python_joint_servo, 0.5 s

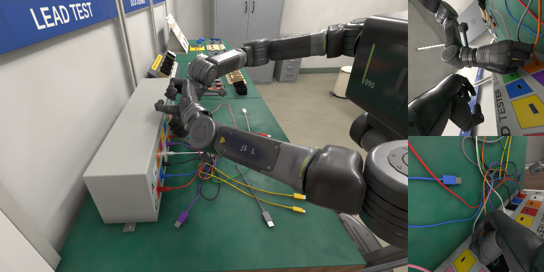R joints 83 26 -80 75 66 -62 -62, 654 -116 31, 61 -35 -72, -6 88 -48, 0, tips 21 41 106, 20 50 107, 7 45 63, -10 43 56, -22 42 51. L joints 86 28 -93 76 44 24 -42, 672 -29 195, 89 -45 2, 44 87 -22, 10, tips 17 -29 106, 18 -65 108, 6 -43 74, -10 -40 66, -21 -39 60. Torso joints 221. Base. Camera 569 512 431, -2 -83 -56, -100 4 -2
right.servo_j([1.446, 0.451, -1.397, 1.313, 1.155, -1.076, -1.089])
right.gripper.move(0.000)
right.move_thumb(0.021, 0.041, 0.106)
right.move_index(0.020, 0.050, 0.107)
right.move_middle(0.007, 0.045, 0.063)
right.move_ring(-0.010, 0.043, 0.056)
right.move_little(-0.022, 0.042, 0.051)
left.servo_j([1.497, 0.496, -1.628, 1.326, 0.774, 0.414, -0.731])
left.gripper.move(0.010)
left.move_thumb(0.017, -0.029, 0.106)
left.move_index(0.018, -0.065, 0.108)
left.move_middle(0.006, -0.043, 0.074)
left.move_ring(-0.010, -0.040, 0.066)
left.move_little(-0.021, -0.039, 0.060)
torso.move(0.221)
base.move(0.000, 0.000, 0.000)

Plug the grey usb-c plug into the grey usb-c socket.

right.servo_j([1.397, 0.496, -1.326, 1.309, 1.236, -0.991, -1.120])
right.move_thumb(0.023, 0.069, 0.081)
right.move_index(0.027, 0.023, 0.081)
right.move_little(-0.021, 0.042, 0.052)
left.servo_j([1.497, 0.495, -1.629, 1.323, 0.773, 0.416, -0.729])
left.move_index(0.018, -0.064, 0.108)
left.move_middle(0.006, -0.044, 0.075)
left.move_ring(-0.010, -0.041, 0.066)
base.move(0.000, 0.000, 0.001)
